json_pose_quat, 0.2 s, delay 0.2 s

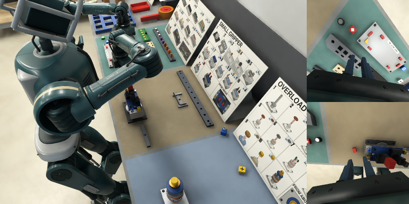R 283 145 131, 0 0 -100, 29 -96 0, 30. L 350 448 109, 0 0 -100, -53 85 0, 20. Base. Camera 200 -889 938, 14 71 -69, 96 -26 -7
{"right": {"position": [0.283, 0.145, 0.131], "rotation": [0.002, 0.989, 0.149, -0.002], "gripper": 0.030}, "left": {"position": [0.350, 0.448, 0.109], "rotation": [0.001, -0.273, 0.962, 0.001], "gripper": 0.020}, "base": [0.000, 0.000, 0.000]}

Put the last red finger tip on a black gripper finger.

{"right": {"position": [0.282, 0.160, 0.059], "rotation": [0.001, 0.984, 0.179, 0.002]}, "left": {"position": [0.350, 0.447, 0.109]}}
